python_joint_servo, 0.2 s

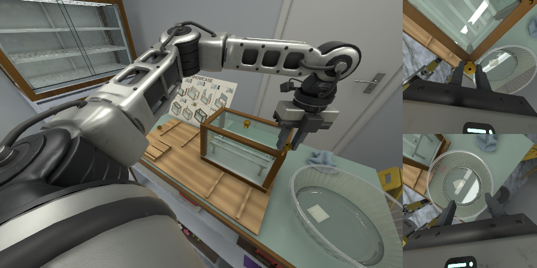R joints 96 37 -82 79 -83 85 -16, 552 -153 270, 16 26 -95, 86 -51 0, 67. L joints 108 29 -101 92 -74 88 103, 464 109 250, 0 0 -100, 67 -74 0, 26. Torso joints 469. Base. Head 47 39. Camera 98 63 514, 53 57 -63, 74 -68 0
right.servo_j([1.667, 0.640, -1.435, 1.377, -1.443, 1.476, -0.281])
right.gripper.move(0.067)
left.servo_j([1.889, 0.514, -1.758, 1.605, -1.293, 1.533, 1.796])
left.gripper.move(0.026)
torso.move(0.469)
base.move(0.000, 0.000, 0.000)
head.move(0.828, 0.675)

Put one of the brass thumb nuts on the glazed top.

left.servo_j([1.871, 0.515, -1.767, 1.613, -1.309, 1.515, 1.800])
left.gripper.move(0.000)
head.move(0.826, 0.676)
